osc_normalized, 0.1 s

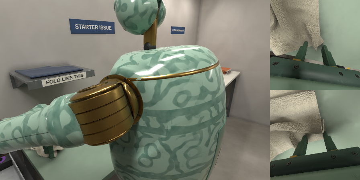R 535 -110 16, 0 0 -100, -20 -98 0, 44. L 531 102 27, 0 0 -100, -98 19 0, 40. Base. Camera -122 458 554, 44 -84 -32, -89 -46 -1

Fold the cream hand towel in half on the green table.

[-0.002, -0.001, -0.015, 0.000, 0.000, 0.000, 0.20, -0.001, 0.000, -0.011, 0.000, 0.000, 0.000, 0.27, 0.000, 0.000, 0.000]
